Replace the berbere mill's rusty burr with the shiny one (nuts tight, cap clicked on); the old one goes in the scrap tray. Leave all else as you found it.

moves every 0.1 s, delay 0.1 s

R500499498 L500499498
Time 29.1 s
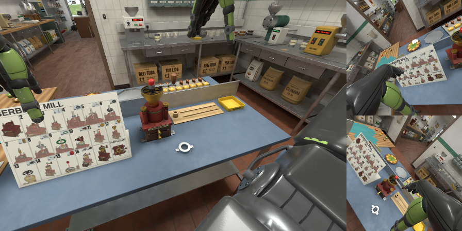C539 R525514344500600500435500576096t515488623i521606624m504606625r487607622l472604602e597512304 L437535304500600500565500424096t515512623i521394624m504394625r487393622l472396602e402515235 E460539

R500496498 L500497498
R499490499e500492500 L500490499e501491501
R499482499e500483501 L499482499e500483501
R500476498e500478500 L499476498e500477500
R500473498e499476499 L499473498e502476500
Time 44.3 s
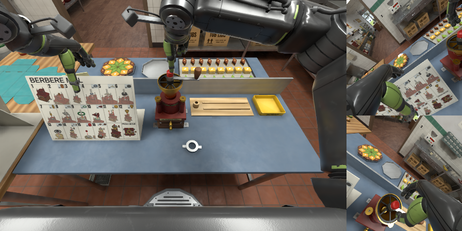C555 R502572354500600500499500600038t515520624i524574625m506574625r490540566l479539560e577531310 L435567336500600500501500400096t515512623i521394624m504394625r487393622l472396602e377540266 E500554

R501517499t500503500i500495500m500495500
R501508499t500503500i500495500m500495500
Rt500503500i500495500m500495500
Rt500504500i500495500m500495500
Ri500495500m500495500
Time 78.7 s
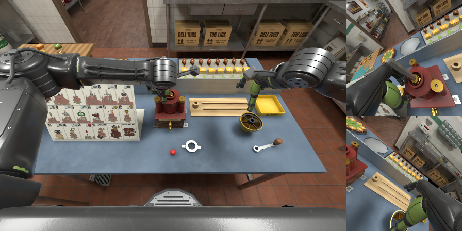C555 R570593337500600500500500600096t515488623i524606624m506606626r490540566l478539560e630549265 L491605348500600500535500406030t515476625i523430626m506432625r490460566l479461560e424548311 E500554

L466500497e473498489
L484501511m499506499
L510498521m500501500
L528498514
L531499500m500499500
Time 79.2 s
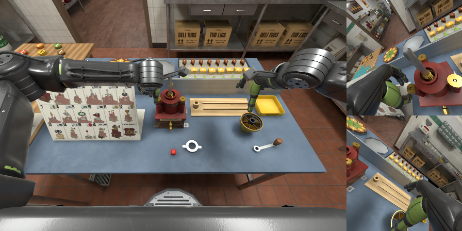C554 R570593337500600500500500600096t515488623i524606624m506606626r490540566l478539560e632549266 L485606350500600500535500406031t512478625i524431626m506432625r490460566l479461560e419548309 E500554

L513499485t506493499
L488499476t501498500
L470499484e474496490
L466500497m499507499
L485500511i499504499m500505499
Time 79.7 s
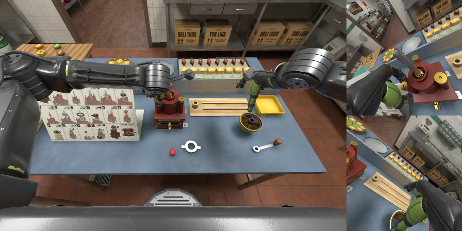C555 R569593337500600500500500600096t515488623i524606624m506606626r490540566l478539560e630549265 L486605345500600501534501406033t515475625i525427626m506427626r490460566l479461560e418548308 E500554

L510498521m500501500
L527499514
L531499500
L513499485t506493499
L488499476t502498499
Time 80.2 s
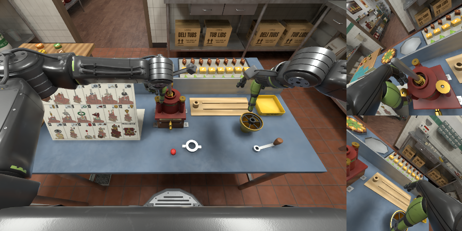C555 R570593337500600500500500600096t515488623i524606624m506606626r490540566l478539560e631549266 L491605350500600500535500406031t514477625i524432625m506432625r490460566l479461560e425548311 E500554

L471499484e473496490
Re499497500 L466500497t500501500m499507498
L484500511m500505498
L509498521m500501500
L527500514
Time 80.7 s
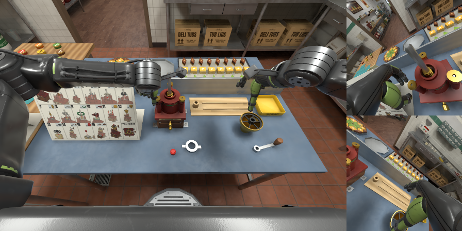C555 R570592337500600501500499600096t515488623i524606624m506606626r490540566l478539560e632548266 L482605347500600500535500406029t515475624i524431625m506431625r490460566l479461560e416547308 E500554

L532499500
L513499485t506493500
L488499475t501497500
L471499483t500499500
L466500497m499507498
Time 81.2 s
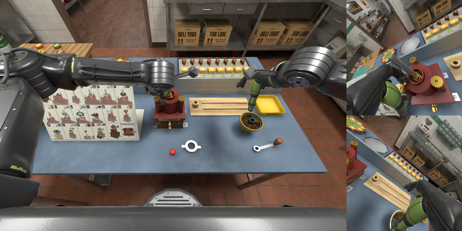C555 R569593337500600500500500600096t515488623i524606624m506606626r490540566l478539560e630548265 L489605345500600501535500406032t515475624i524431625m507425627r490460566l479461560e421548310 E500554

L484500511m499506498e493498497
L509499521m500501500e515497506
L527499514e528498511
L531499499
L513497486t506493500
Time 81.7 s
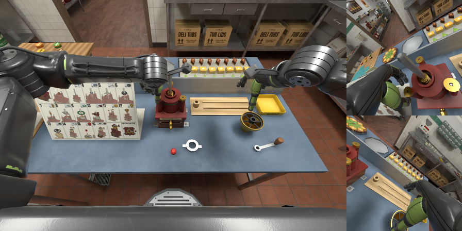C555 R570592337500600500500500600096t515488623i524606624m506606626r490540566l478539560e632548266 L488604350500600499534499406034t510481625i524431625m506432625r490460566l479461560e422547311 E500554

L488500476t502498500
L471499484
L466500497t500501500m499507498
L484500511m499505498
L510499521
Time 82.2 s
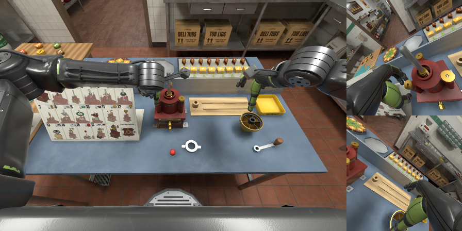C555 R569592337500600500500500600096t515488623i524606624m506606626r490540566l478539560e631548265 L483604345500600500535500406030t516475625i524429626m506431626r490460566l479461560e416547307 E500554

L528499514e528497511
L531499499m500499500
L512499485t506493499
L488498476t501497499
L471498484t500499500
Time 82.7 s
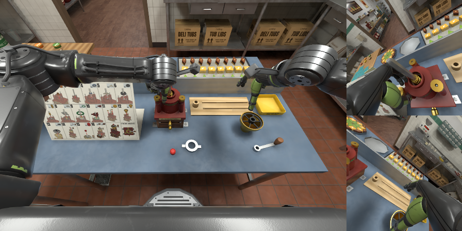C555 R570592337500600500500500600096t515488623i524606624m506606626r490540566l478539560e630548265 L491604348500600500535500406030t515476624i524430625m506431625r490460566l479461560e424546311 E500554

L466500497m499507499
L484500511m500506499
L510499521m500501500
L528499514e528497511
L533499502
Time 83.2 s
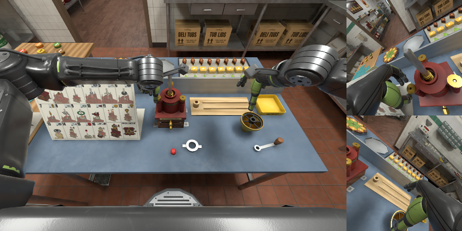C554 R570591337500600500500500600096t515488623i524606624m506606626r490540566l478539560e632548266 L485604350500600500535500406031t512478625i524431625m506432625r490460566l479461560e419547309 E500554

L522499498t506493499
Lt502498500
hold
Lt500501500
L500499496
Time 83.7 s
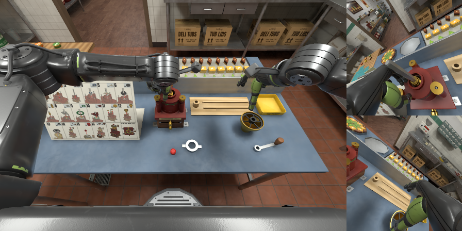C555 R570591337500600500500500600096t515488623i524606624m506606626r490540566l478539560e631548265 L493603350500600500535500406029t516475624i523430625m506431625r490460566l479461560e427546312 E500554

L493499486i501502500
L483499477i501503500
L471499485
L466500497m499508498
L483500511i498504499m500507498
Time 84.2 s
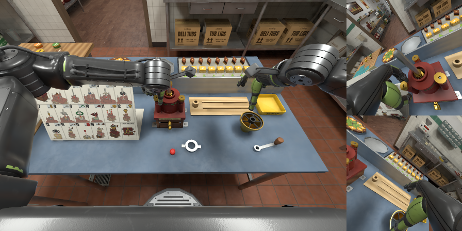C555 R570592337500600500500500600096t515488623i524606624m506606626r490540566l478539560e630548265 L486603345500600501534501406033t516475624i525428626m507426626r490460566l479461560e418546309 E500554

L508499521m500501500e514499506
L527499513e528497511
L531499499t503497500i500499500
L513499486t505493500
L488498477t501498500
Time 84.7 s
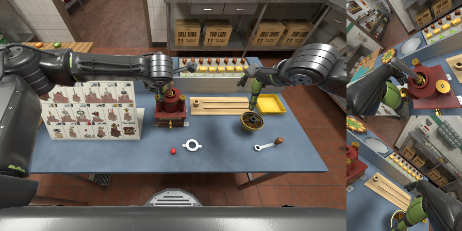C555 R570591337500600500500500600096t515488623i524606624m506606626r490540566l478539560e631548266 L491603350500600500535500406031t514477624i524432625m506432625r490460566l479461560e425546311 E500554

L471498484
L466500497m499507498
L484500511m500505499
L510499521m500501500e517499507
L528499514e528497511
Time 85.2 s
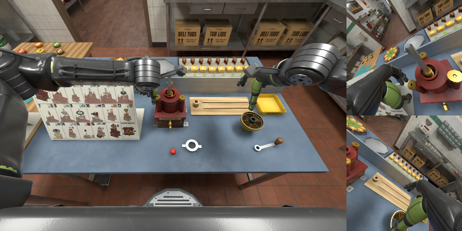C555 R570591337500600500500500600096t515488623i524606624m506606626r490540566l478539560e632548266 L482603347500600500535500406029t515475624i524431625m506431625r490460566l479461560e416546308 E500554

L531499500
L513499485t506493500
L488498476
L470499484t500499500
L466500497m499507498
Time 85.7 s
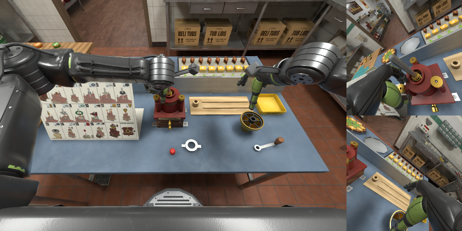C555 R569591337500600500500500600096t515488623i524606624m506606626r490540566l478539560e630547265 L489602345500600501535501406032t516475625i524431625m507425627r490460566l479461560e421545310 E500554

L485501511m499505499
L510499521m500501500e517499507
L527499514e528497511
L531499500t503498500
L513499485t507493499
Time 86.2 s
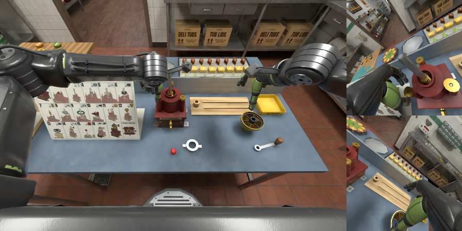C554 R570591337500600500500500600096t515488623i524606624m506606626r490540566l478539560e632548266 L488603351500600499534499406035t510481625i524431625m506432625r490460566l479461560e422546310 E500554

L488499476t502498500
L471498484
L466500497t499501500m499507498
L484500512m499506498
L510499521i499503500m500501500e517499507
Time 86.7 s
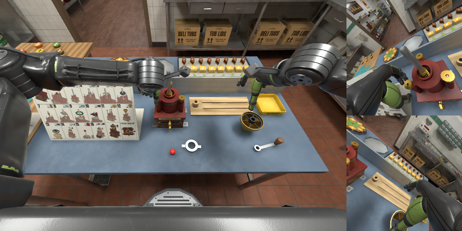C555 R569591337500600500500500600096t515488623i524606624m506606626r490540566l478539560e631548265 L483603345500600500535500406030t516475625i524429626m506431626r490460566l479461560e415546307 E500554

L528499513i500501500e528498511
L531499500e529500510
L513499485t507493500e509499503
L488498476t502497500e486498495
Re500498500 L470499484t500499500
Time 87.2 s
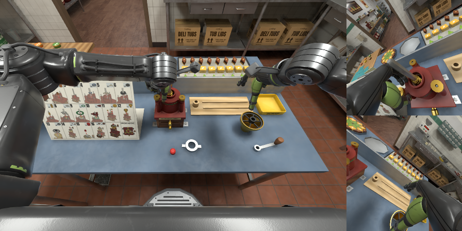C555 R570591337500600500500500600096t515488623i524606624m506606626r490540566l478539560e630548265 L491603348500600500535500406030t515476624i524430626m506431626r490460566l479461560e424545311 E500554

L466500497m499507498
L485500512m499505498
L510500521m500501499
L528499514
L531499499t504498500
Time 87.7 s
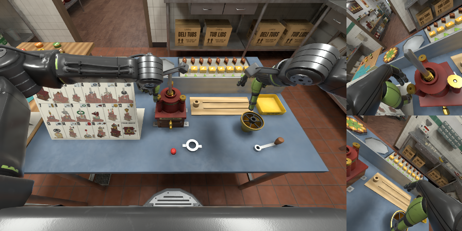C554 R570591337500600500500500600096t515488623i524606624m506606626r490540566l478539560e632547266 L485603350500600500535500406031t511477624i524431625m506432625r490460566l479461560e420545309 E500554

L513499485t508493500
L488499476t502498500
L471498484
L466499497
L486500512m499505499e493497497
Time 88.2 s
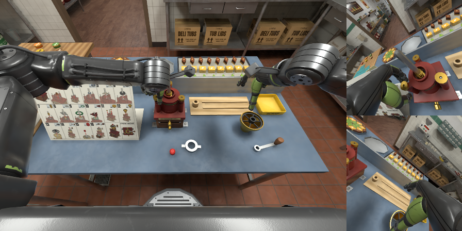C555 R569591337500600500500500600096t515488623i524606624m506606626r490540566l478539560e630547265 L486603344500600501535501406033t516475625i525427626m507428626r490460566l479461560e418546308 E500554

L511499522m500501500
L528499514
L531499499
L511499485t503493499m500499500
L487499476t501498499
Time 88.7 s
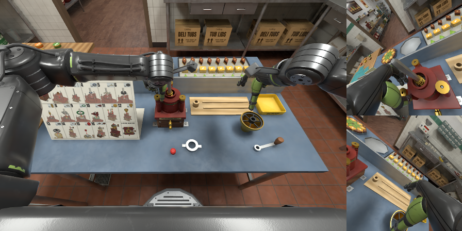C555 R570591337500600500500500600096t515488623i524606624m506606626r490540566l478539560e631547266 L491603350500600500535500406030t515477625i524431625m507432625r490460566l479461560e425546311 E500554

L470499483
L467499497t500501500m499507499e474496489
L487500512
L510499521m500501500
L523499512
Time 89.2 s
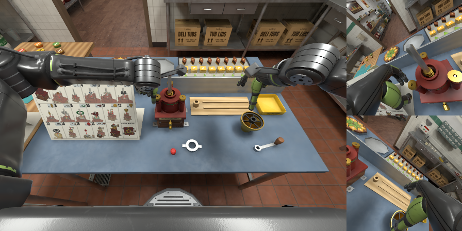C555 R570591337500600500500500600096t515488623i524606624m506606626r490540566l478539560e632547266 L483602347500600500535500406029t515475624i524431625m506432625r490460566l479461560e417545308 E500554

L523499498
L507499492t503493500
L490499490t501498500
L487498493t500499500
hold
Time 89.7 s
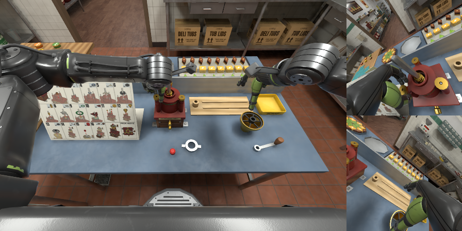C555 R569591337500600500500500600096t515488623i524606624m506606626r490540566l478539560e630547265 L488603348500600500535500406028t515475624i524431625m507431625r490460566l479461560e421546310 E500554

L499499499
hold
Lt500501500
hold
Lt500495500i500505500m500505500
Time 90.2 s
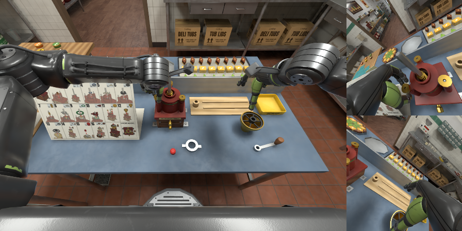C555 R570591337500600500500500600096t515488623i524606624m506606626r490540566l478539560e631547265 L487603347500600500535500406028t515475624i524431625m507431625r490460566l479461560e420546309 E500554

L498499499t500495500
Li500505500m500505500
Lt499500500i500501500m500501500
Lt500495499i499503499m500502499r500500499l500500499
L499498499t501489497i499505498m500505498r500500497l501500497
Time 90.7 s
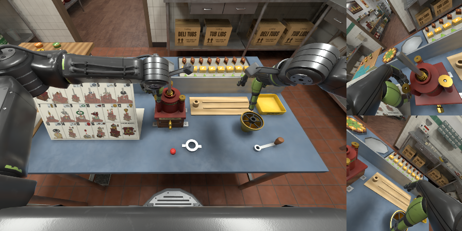C555 R570591337500600500500500600096t515488623i524606624m506606626r490540566l478539560e631547265 L487603347500600500535500406022t515472625i524435626m507435626r490460566l479461560e420546309 E500554

L499497499t501485496i499507498m499507497
L499496499r500500497
L499496499i499507498r500500497l501500497
Lm500507498
Lr500500497
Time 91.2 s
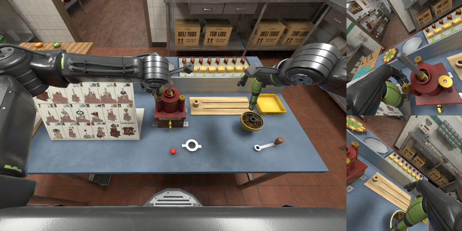C555 R570591337500600500500500600096t515488623i524606624m506606626r490540566l478539560e631547265 L487602347500600500535500406019t515470624i524436625m506436625r491460562l479461556e420545309 E500554

Lr499500497l500500498
hold
L499495499
L499489499r500499498l500499499
L499481498
